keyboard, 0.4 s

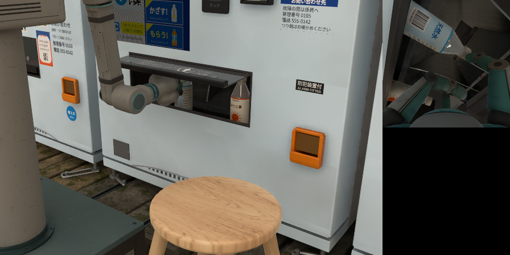R -12 387 1531, 61 -2 79, -2 -100 -1, 86, tips 0 34 121, 54 31 179, -54 31 179. Camera 553, 0 35 94, 100 0 0

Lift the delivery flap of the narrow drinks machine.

> a24 f1 w22 thumb 0 0 1
